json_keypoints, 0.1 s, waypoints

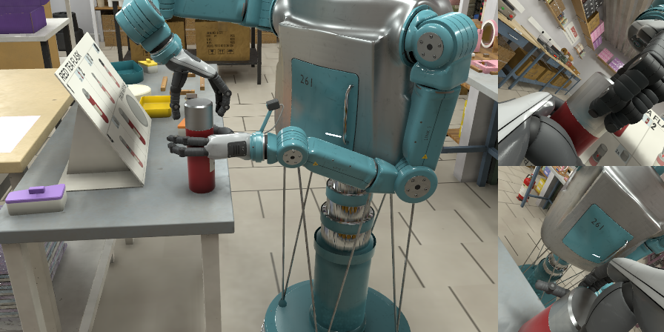R 423 -90 180, 0 0 -100, -93 37 0, 76, tips 15 1 125, 21 93 125, 4 93 125. L 424 -121 118, 17 -98 -1, -98 -17 0, 90, tips 15 6 124, 21 -99 125, 4 -99 125. Base. Camera 1007 736 537, -59 -68 -43, -75 66 0
{"right": {"points": [422.8, -89.7, 300.1, 467.7, -107.7, 180.2, 378.3, -72.1, 180.0], "thumb": [15.2, 1.4, 124.6], "index": [21.1, 92.8, 125.2], "middle": [4.1, 92.5, 125.3]}, "left": {"points": [403.3, -2.5, 119.9, 370.1, -130.2, 118.2, 478.4, -111.1, 118.5], "thumb": [15.4, 5.7, 124.4], "index": [21.1, -99.2, 125.3], "middle": [4.2, -99.4, 125.2]}, "base": [0.0, 0.0, 0.000]}

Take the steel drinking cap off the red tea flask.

{"right": {"points": [422.2, -90.2, 300.8, 454.8, -102.3, 180.9, 390.6, -77.1, 180.7], "thumb": [15.3, 14.7, 124.6], "index": [21.0, 75.7, 125.2], "middle": [4.2, 77.4, 125.3]}, "left": {"points": [403.0, -1.6, 120.5, 383.4, -126.9, 118.2, 464.1, -112.7, 117.7], "thumb": [15.5, -8.7, 124.6], "index": [21.0, -83.2, 125.5], "middle": [4.2, -83.9, 125.2]}, "base": [-0.3, -0.2, 0.000]}
